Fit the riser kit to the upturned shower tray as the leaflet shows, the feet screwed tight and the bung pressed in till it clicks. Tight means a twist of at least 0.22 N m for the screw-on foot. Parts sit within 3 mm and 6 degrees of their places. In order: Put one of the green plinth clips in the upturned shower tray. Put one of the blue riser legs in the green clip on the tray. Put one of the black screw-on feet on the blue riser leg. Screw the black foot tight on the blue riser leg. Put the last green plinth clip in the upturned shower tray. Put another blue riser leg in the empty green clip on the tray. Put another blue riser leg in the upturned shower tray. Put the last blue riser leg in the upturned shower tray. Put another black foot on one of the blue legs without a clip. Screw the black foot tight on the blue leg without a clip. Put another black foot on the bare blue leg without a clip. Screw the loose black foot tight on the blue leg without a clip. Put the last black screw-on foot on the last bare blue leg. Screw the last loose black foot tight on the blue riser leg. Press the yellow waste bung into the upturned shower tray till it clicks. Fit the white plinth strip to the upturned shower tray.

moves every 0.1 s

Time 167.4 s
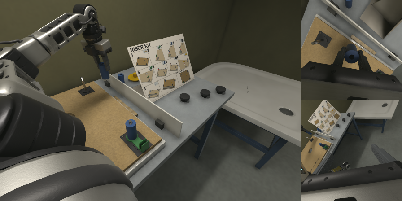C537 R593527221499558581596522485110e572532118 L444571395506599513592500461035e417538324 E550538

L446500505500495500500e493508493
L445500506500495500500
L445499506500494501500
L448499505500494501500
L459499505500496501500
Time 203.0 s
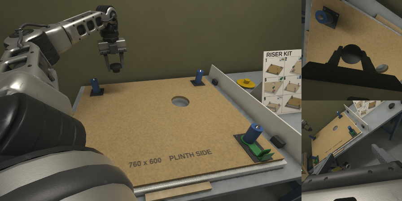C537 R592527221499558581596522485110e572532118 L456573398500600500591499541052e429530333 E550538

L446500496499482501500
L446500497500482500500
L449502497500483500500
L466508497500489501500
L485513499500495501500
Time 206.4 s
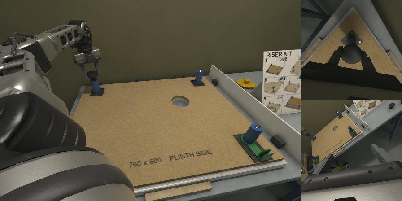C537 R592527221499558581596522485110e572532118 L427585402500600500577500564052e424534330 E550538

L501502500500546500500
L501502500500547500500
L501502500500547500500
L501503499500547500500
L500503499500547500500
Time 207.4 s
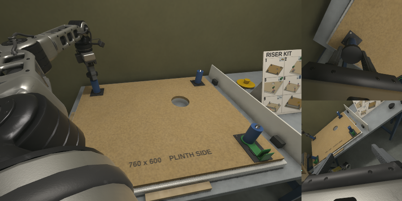C537 R592527221499558581596522485110e572532118 L427586402501600500558500419052e424534330 E550538

L500502500500547501500
L500502500500547501500
L499503500500546500500
L499502500500546500500
L499502500500547500500
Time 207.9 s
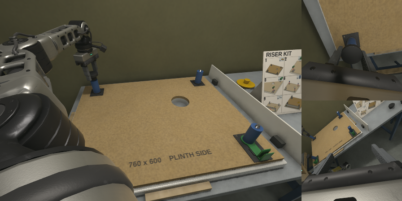C537 R592527221499558581596522485110e572532118 L427586402500600499468500405052e424534330 E550538

L500502500500547500500
L500502500501546500500
L500502501501547500500
L500502501500547500500
L500502501501547500500
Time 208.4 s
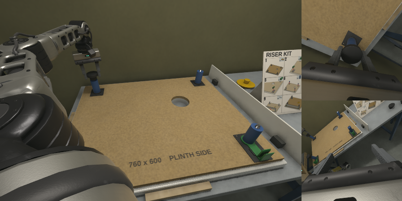C537 R592527221499558581596522485110e572532118 L427586402500600499407500463052e424534330 E550538

L500502501501539500500
L500502501500522500500
hold
hold
L500501501
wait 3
L500500500
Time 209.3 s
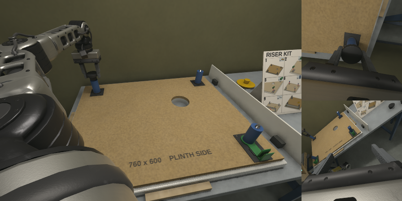C537 R592527221499558581596522485110e572532118 L427586402500600499400500490052e424534330 E550538

hold
hold
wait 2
L500500500500500500514
L500500500500500500511
hold
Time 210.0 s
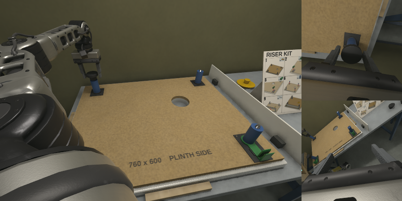C537 R592527221499558581596522485110e572532118 L427586402500600500400500490064e424534330 E550538

hold
L500501501500490500500
L500501501500469500500
L501501501500453500500
L500501500500447500500
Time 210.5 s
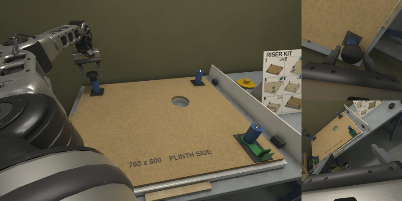C537 R592527221499558581596522485110e572532118 L427586402500600499412499452063e424534330 E550538

L500501500500447500500
L500500500500447500500
L500500500500446500500
L500500500500446501500
L500500500500447500500
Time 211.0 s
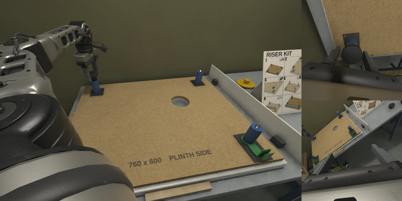C537 R592527221499558581596522485110e572532118 L427586402500600499494499400063e424534330 E550538

L500500500501447500500
L499500500501446500500
L500500500500446500500
L500500500500447500500
L500500500500447500500
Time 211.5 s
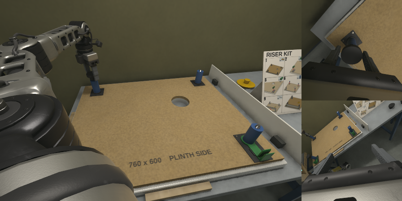C537 R592527221499558581596522485110e572532118 L427586402500600500581500442063e424534330 E550538

L500500500500446500500
L500500500500446500500
L500500500500447500500
L500500500500447500500
L500500500500446500500
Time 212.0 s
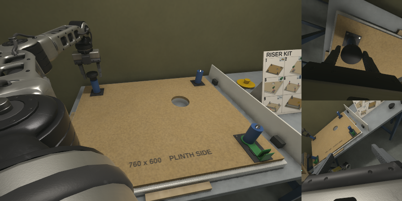C537 R592527221499558581596522485110e572532118 L427586402500600500593500538063e424534330 E550538

L500500500500446500500
L500500500500447500500
L500500500500447500500
L500500500500447500500
L500500500500446500500
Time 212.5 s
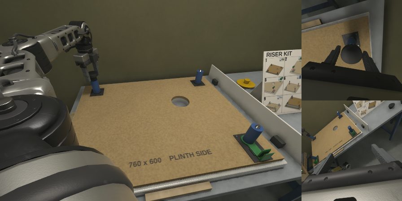C537 R592527221499558581596522485110e572532118 L427586402500600500517500598063e424534330 E550538

L500500500500446500500
L500500500499447500500
L500500500500447500500
L500500500500446500500
L500500499500457500500
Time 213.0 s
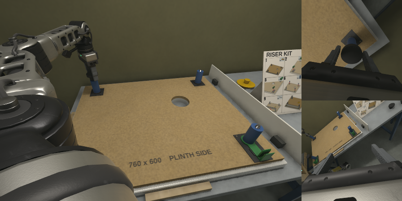C537 R592527221499558581596522485110e572532118 L427586402500600500426500567063e424534330 E550538

L501500500500478500500
L500500500
L500500500
hold
L500500500500500500484
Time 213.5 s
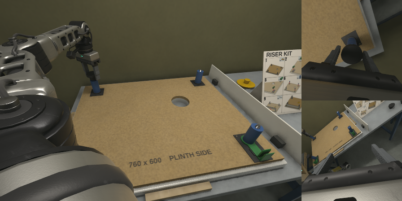C537 R592527221499558581596522485110e572532118 L427586402500600500414500551063e424534330 E550538

hold
hold
hold
L500500500500510500500
L500500500500531500500
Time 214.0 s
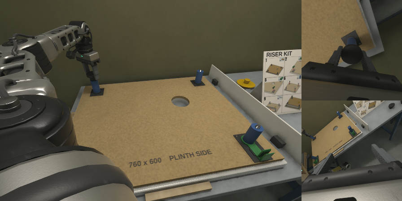C537 R592527221499558581596522485110e572532118 L427586402500600500417500556052e424534330 E550538

L500500500500548500500
L500500500500553500500
L500500500500553500500
L500500500500554500500
L500500500500554500500
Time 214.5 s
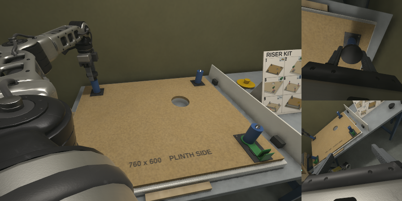C537 R592527221499558581596522485110e572532118 L427586402500600500498500600053e424534330 E550538

L500500500500553500500
L500500500500553500500
L500500500500554500500
L500500500500554500500
L500500500500554500500
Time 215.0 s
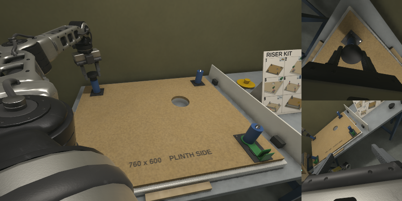C537 R592527221499558581596522485110e572532118 L427586402500600500584500555053e424534330 E550538

L500500501500553500500
L500500501500553500500
L500500501500554500500
L500500501500554500500
L501500501501554500500
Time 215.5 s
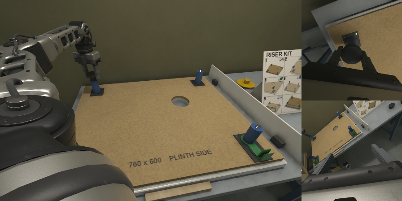C537 R592527221499558581596522485110e572532118 L427586402500600499591500458053e424534330 E550538

L501500501501553500500
L501500501500553500500
L501500500500554500500
L501500500500554500500
L501500500500554500500
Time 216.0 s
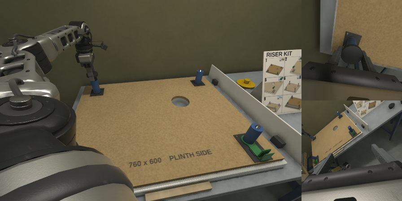C537 R592527221499558581596522485110e572532118 L427586402500600500513500401053e424534330 E550538

L501500500500554500500
L501500500500554500500
L501500500500553500500
L501500500500553500500
L501500500500554500500
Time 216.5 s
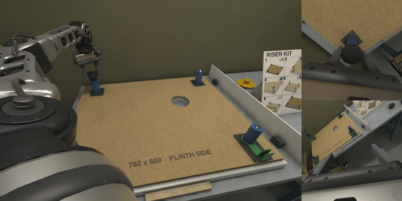C537 R592527221499558581596522485110e572532118 L427587402499600500423500436053e424534330 E550538

L501500500500554500500
L501500500500544500500
L501500500500522500500
L501500500500506500500
hold
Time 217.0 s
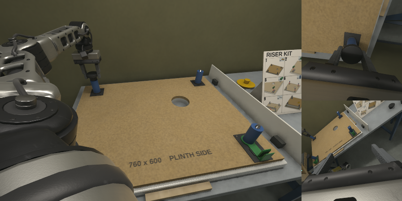C537 R592527221499558581596522485110e572532118 L427587402500600500400500490052e424534330 E550538

hold
L501500500500500500514
L501500500500500500511
hold
hold
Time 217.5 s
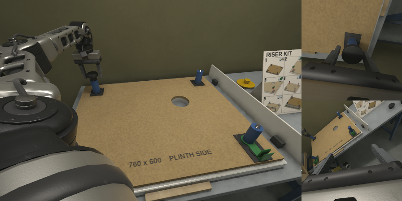C537 R592527221499558581596522485110e572532118 L428587402500600500400500491063e424534330 E550538

L499500500500490500500
L499500500500469500500
L500500500500452499500
L500500500500447499500
L499500500500447500500
